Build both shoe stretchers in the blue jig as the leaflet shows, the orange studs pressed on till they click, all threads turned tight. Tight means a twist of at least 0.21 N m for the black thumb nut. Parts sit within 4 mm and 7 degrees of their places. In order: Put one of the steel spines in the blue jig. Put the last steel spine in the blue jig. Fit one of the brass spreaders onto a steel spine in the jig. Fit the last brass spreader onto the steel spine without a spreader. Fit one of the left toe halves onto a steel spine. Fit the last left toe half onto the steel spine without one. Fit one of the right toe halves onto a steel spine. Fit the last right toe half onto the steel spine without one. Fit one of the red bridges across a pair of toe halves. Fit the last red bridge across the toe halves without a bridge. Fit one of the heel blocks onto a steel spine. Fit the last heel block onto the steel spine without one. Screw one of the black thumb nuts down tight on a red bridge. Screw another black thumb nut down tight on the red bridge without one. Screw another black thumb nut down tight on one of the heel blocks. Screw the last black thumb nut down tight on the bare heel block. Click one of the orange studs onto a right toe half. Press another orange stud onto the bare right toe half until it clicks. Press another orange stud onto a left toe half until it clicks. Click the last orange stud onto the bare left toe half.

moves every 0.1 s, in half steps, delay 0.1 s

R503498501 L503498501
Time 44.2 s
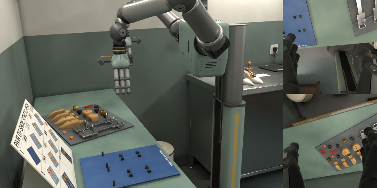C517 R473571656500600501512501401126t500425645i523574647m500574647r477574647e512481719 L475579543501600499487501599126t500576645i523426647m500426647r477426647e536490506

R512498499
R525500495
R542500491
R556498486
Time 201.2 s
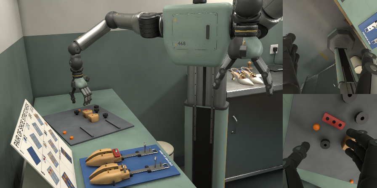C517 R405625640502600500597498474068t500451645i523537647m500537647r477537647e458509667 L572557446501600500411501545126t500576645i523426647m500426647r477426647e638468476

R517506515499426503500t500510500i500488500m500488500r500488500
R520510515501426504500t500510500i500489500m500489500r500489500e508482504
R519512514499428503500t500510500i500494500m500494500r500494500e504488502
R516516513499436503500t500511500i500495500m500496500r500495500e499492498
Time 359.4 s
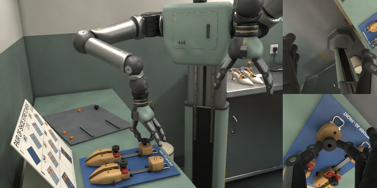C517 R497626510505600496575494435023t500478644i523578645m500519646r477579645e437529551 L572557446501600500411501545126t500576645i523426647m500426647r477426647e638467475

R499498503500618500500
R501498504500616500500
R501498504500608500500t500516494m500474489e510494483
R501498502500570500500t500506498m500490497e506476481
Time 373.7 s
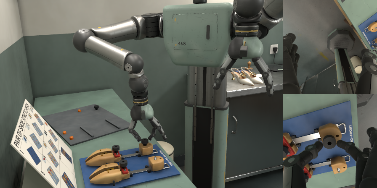C517 R497622510506600501599494513029t500476644i523578645m500522646r477580645e437523549 L572557446501600500411501545126t500576645i523426647m500426647r477426647e638468476

R472468529t500498501i500517491r500514492e478472532
R453478544500498500500t500499501i500516490r500517489
R435488561500496500500t500499501i500513491
R425496575500496500500i500508493m500501500
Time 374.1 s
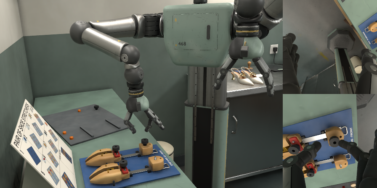C517 R490616517506600501599494515035t500473644i523594636m500526647r477593637e431519561 L572557446501600500411500545126t500576645i523426647m500426647r477426647e638468476

R420500581500496500500i500509492r500504497
R422504580500494500500r500504497
R424506581500494500500r500504496
R427506584500496500500i500507494r500504496e489498622
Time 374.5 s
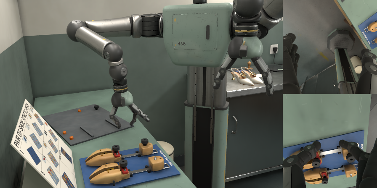C517 R472617534506600501598494519036t500472645i523598633m500526647r477599633e423519588 L572557446501600500411501545126t500576645i523426647m500426647r477426647e638468476

R429506585500496500500i500504496e499498622
R432506585501496502500i500504496r500502498e508504621
R436506590501494502500i500501499e518506618
R438506593500494500500
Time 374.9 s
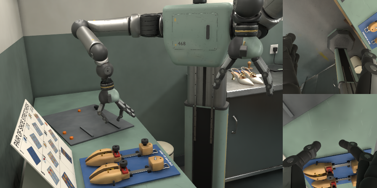C517 R457618553506600502597493522036t500472645i523602629m500526647r477597634e425519616 L572557446501600500411501545126t500576645i523426647m500426647r477426647e638468476

R441504594500496500500r500506495
R445504596501496502500
R450506600501494502500
R454506602501494502500
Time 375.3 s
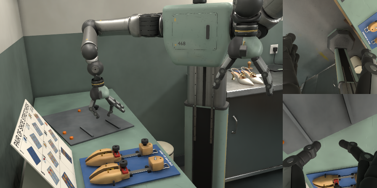C517 R444620573507600502596493525036t500472645i523603629m500526647r477601631e435520642 L572557446501600500411501545126t500576645i523426647m500426647r477426647e638468476

R458506601500494500500r500501499
R462506604
R466504606501496502500
R470504605499494503500
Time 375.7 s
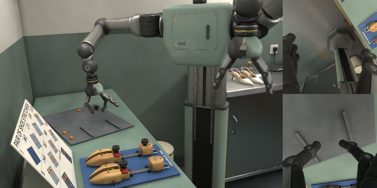C517 R435621596507600502595492529036t500472645i523602629m500526647r477602629e449518660 L572557446501600500411501545126t500576645i523426647m500426647r477426647e638468476

R474504607501494502500e563490556
R475504609501494502500e563494549
R480506608
R484506611500496500500
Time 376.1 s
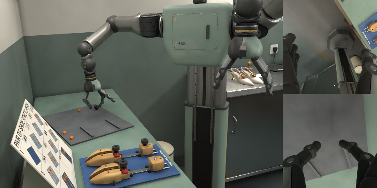C517 R429623619506600503594493533036t500472645i523602629m500526647r477603629e463515671 L572557446501600500411501545126t500576645i523426647m500426647r477426647e638468476

R484506608500494500500e544486526
R486508607501494502500e542492522
R487514598501496502500
R492518583
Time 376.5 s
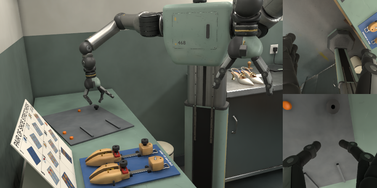C517 R425625643507600503593493536036t500472645i523602629m500526647r477603629e472512675 L572557446501600500411501545126t500576645i523426647m500426647r477426647e638468476

R493520558500498500500
R498522536
R500514514
hold
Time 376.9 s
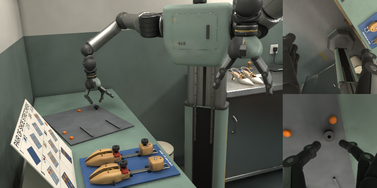C517 R424630654507600503592492538036t500472645i523602629m500526647r477603629e472513676 L572557446501600500411501545126t500576645i523426647m500426647r477426647e638468476

hold
hold
hold
hold
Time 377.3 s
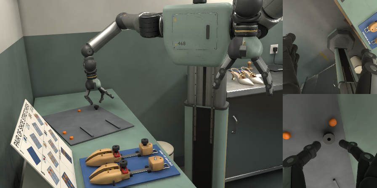C517 R424630654507600503592493537036t500472645i523602629m500526647r477603629e472513676 L572557446501600500411501545126t500576645i523426647m500426647r477426647e638468476

hold
R504498499
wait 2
R503498501
hold
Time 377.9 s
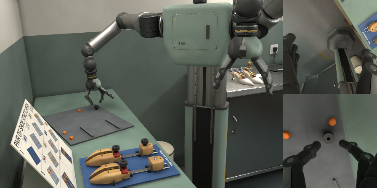C517 R424630654507600503592493537036t500472645i523602629m500526647r477603629e473513676 L572557446501600500411501545126t500576645i523426647m500426647r477426647e638468476

R501504502
R501510502501498502500
R501518502e497514499
R500522500e496516501
R501522502e493516497
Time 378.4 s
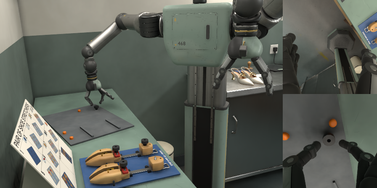C517 R424633654506600503592493538036t500472645i523602629m500526647r477603629e472515675 L572557446501600500411501545126t500576645i523426647m500426647r477426647e638468476

R501516502
R503510501
hold
hold
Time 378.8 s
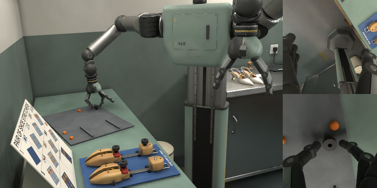C517 R423636654506600503592493538036t500472645i523602629m500526647r477603629e471517675 L572557446501600500411501545126t500576645i523426647m500426647r477426647e638468476

Rt500501500m500498500
Rt500505500m500495500
hold
Rm500495500
Rt500504500m500495500
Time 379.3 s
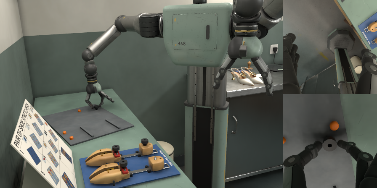C517 R423636654506600503592493538027t500476645i523602629m500522647r477603629e471517675 L572557446501600500411501545126t500576645i523426647m500426647r477426647e638468476

Rt500504500m500495500
Rt500502500m500496499r500499500
Rt500506498i500497503m500491496r500497503
Rt500510497i500494505m500485494r500494505
Rt500510496i500494505m500485494r500494505
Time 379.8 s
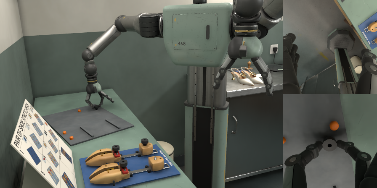C517 R424636654506600504592493538024t500477645i523600631m500520646r477601631e471517675 L572557446501600500411501545126t500576645i523426647m500426647r477426647e638468476

Rt500511496i500494505m500484495r500493505
Ri500494505r500493505
Ri500494505
Ri500494505r500499501
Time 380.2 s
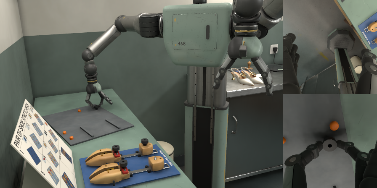C517 R423636654506600504592493538024t500478644i523593637m500520646r477588641e471517675 L572557446501600500411501545126t500576645i523426647m500426647r477426647e638468476

hold
R503496501
R503484501
R503470498
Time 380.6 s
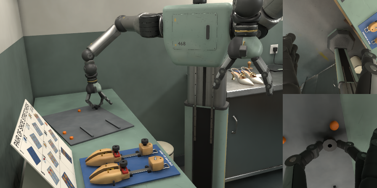C517 R424635654506600504592493538024t500478644i523588641m500520646r477589640e471516675 L572557446501600500411501545126t500576645i523426647m500426647r477426647e638468476

R505462487498494501500
R509460470500486500500
R513464445500474500500e496488498
R517470423500462500500
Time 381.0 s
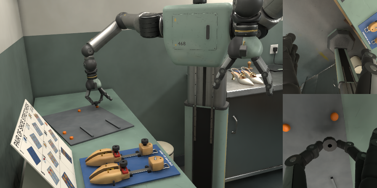C517 R425627647506600504588493548024t500478644i523588641m500520646r477589640e472512675 L572557446501600500411501545126t500576645i523426647m500426647r477426647e638468476

R522478408500454500500
R525484398500452500500
R525488395500450500500e452506472
R529490398499450498500e450514469
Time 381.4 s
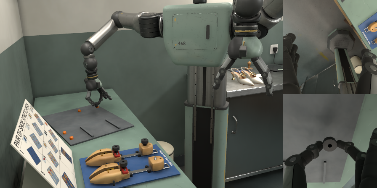C517 R429624626504600506565493576023t500478644i523588641m500520646r477589640e463511670 L572557446501600500411501545126t500576645i523426647m500426647r477426647e638468476

R529490398497450499500
R530492399500450500500
R532492398500450500500
R533492395499450498500
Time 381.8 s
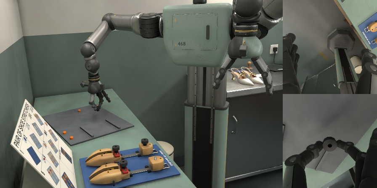C517 R435622603502600507531493595023t500478644i523588641m500520646r477589640e449513660 L572557446501600500411501545126t500576645i523426647m500426647r477426647e638468476

R535490399499450498500
R536490400500450500500
R540492400498450501500
R542492401498450501500
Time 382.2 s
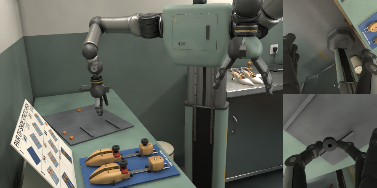C517 R443621581500600506494494600023t500478644i523588641m500520646r477589640e435518641 L572557446501600500411501545126t500576645i523426647m500426647r477426647e638468476

R544490405500448500500
R545490403500448500500
R548492404500450500500e463516375
R549492406500450500500e472504371
